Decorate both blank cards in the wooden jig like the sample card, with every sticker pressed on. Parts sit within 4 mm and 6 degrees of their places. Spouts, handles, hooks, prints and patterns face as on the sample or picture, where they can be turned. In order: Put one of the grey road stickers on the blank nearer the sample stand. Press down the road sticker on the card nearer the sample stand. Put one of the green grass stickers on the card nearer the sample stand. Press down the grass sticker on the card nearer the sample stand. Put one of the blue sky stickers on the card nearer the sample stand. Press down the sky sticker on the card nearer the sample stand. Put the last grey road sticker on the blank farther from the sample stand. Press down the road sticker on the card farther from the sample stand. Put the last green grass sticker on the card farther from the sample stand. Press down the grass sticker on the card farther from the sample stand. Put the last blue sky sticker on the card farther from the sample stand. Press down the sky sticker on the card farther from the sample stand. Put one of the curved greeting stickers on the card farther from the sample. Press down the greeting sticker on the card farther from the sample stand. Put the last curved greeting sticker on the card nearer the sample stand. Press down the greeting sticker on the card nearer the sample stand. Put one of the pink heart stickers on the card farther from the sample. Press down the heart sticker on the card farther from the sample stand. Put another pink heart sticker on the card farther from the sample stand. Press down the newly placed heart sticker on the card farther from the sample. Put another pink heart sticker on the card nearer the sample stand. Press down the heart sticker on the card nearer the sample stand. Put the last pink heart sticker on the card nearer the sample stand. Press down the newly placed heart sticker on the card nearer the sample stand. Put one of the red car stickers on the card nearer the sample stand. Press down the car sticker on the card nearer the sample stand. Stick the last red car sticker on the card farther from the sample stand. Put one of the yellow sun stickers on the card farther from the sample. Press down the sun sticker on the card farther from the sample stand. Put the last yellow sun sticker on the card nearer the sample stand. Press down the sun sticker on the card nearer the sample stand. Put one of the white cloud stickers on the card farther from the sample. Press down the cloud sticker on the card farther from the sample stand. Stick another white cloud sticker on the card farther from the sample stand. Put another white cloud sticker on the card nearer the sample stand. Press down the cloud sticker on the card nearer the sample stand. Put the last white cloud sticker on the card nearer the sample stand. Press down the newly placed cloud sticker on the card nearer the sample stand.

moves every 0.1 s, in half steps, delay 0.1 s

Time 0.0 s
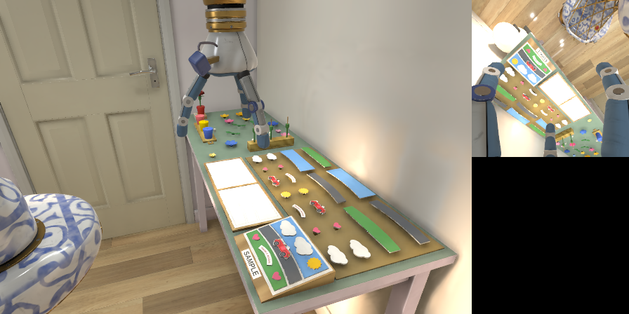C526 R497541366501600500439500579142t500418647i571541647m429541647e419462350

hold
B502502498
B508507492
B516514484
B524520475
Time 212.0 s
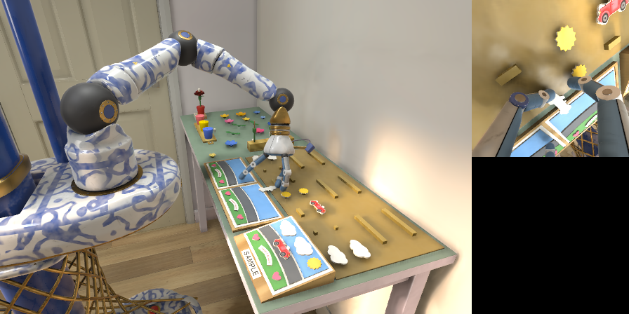C526 R528615437494593463432469433084t500500643i533519646m403556627e461519470

hold
R500500500
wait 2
R500498500
R500494500
R496486501506498501500
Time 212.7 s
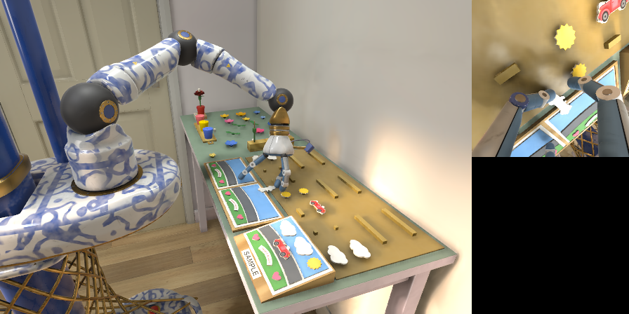C526 R528615437494593463432469433084t500500643i533519646m403556627e460519471

R488480502514498502500e495468491
R471482504519498505500
R457490504523498505500
R459498504527496506500
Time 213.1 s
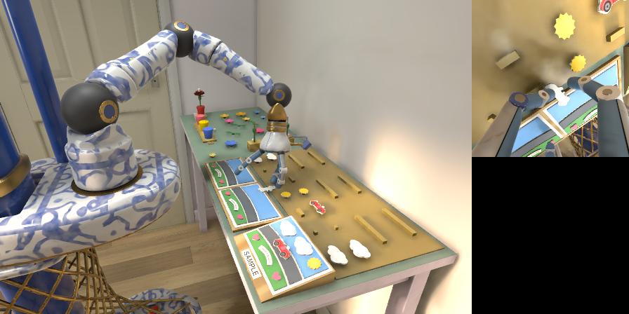C526 R524612438493596472434474429084t500500643i533519646m403556627e459513469

R471502502525498506500
R486504500515498506500
R494502499506500503500
hold
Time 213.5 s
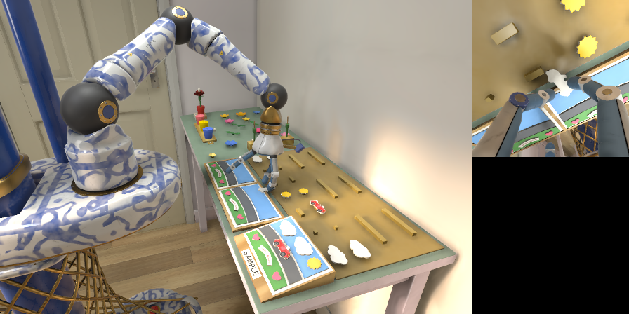C526 R518612439489598486436483425084t500500643i533519646m403556627e460504464

hold
R502498500t500500499i506504500
hold
hold
Ri503501500
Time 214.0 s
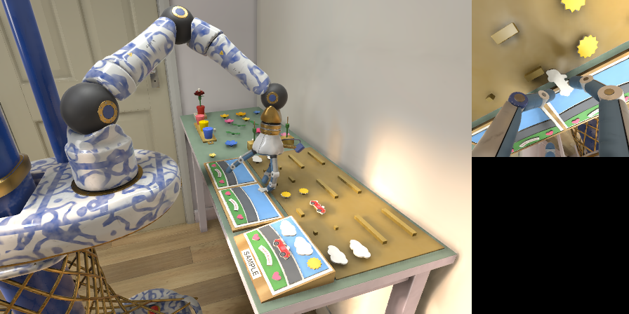C526 R519612439490599486436483425087t500500642i536521647m403556627e460504464

hold
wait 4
R500508500t500499501
R500518500
R500520500t500499501
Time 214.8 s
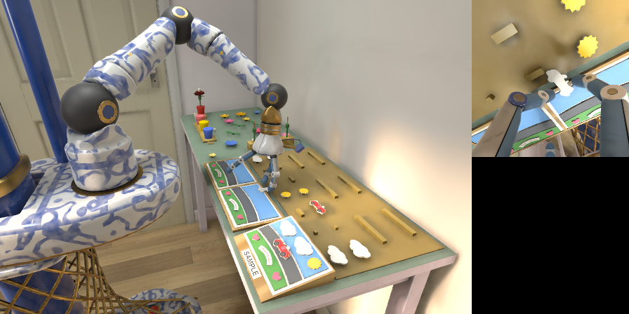C526 R518612439489598486436483425089t500500642i539522646m403556627e460504464

R498514500
R498506500502500500500
R500502500
Rt500499500
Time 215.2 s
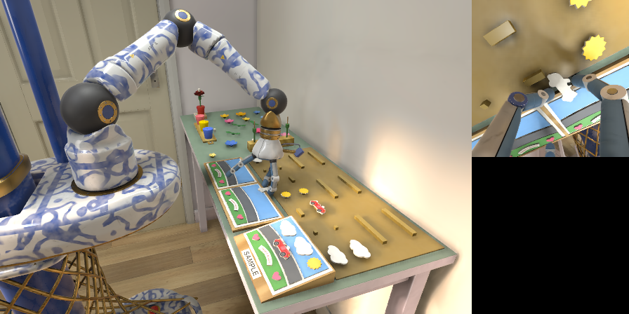C526 R518616439489599487436483425089t500499643i539522646m403556627e462506464

Rt500498501
Rt500499500i498499500
hold
Ri498499500
Ri498499500
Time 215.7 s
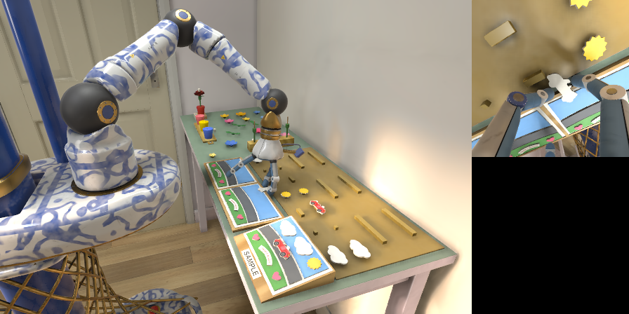C526 R518616439489599487436483425089t500498643i538522647m403556627e462506464

Rt500501500i498499500
Ri498499500
Ri498499500
Ri498499500
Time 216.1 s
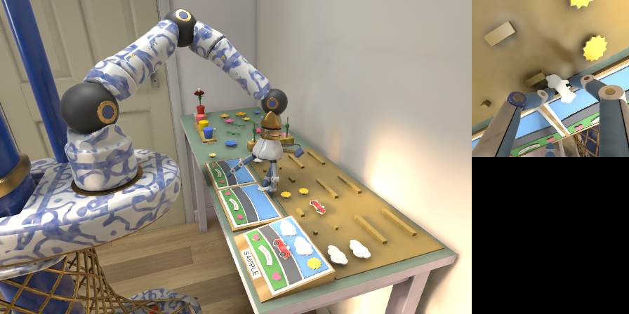C526 R518616439489599487436483425088t500498643i536521647m403556627e462506464

Rt500499500
Rt500499501i498499500
Ri498499500
Ri498499500
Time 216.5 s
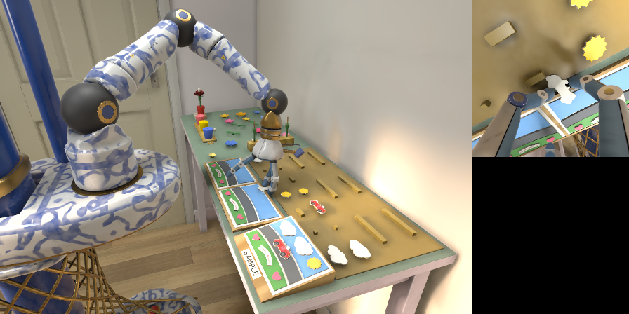C526 R518616439489599487436483425087t500498643i535520647m403556627e462506464

hold
hold
Rt500499501
R500498500i498500500
